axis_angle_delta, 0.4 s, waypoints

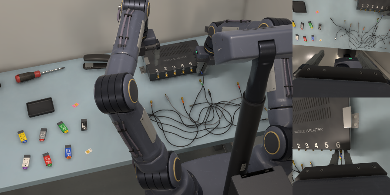R 604 -125 34, 10 22 -97, 0 -98 -22, 16. L 393 182 347, 0 0 -100, 0 -100 0, 110. Camera -687 410 1446, 64 -15 -75, -24 -97 -1

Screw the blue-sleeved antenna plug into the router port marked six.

right position: -0.1 0.4 0.1; rotation: -1.00 0.00 0.00 27.1
left position: 0.0 0.1 0.0; rotation: -0.42 -0.89 0.18 0.1
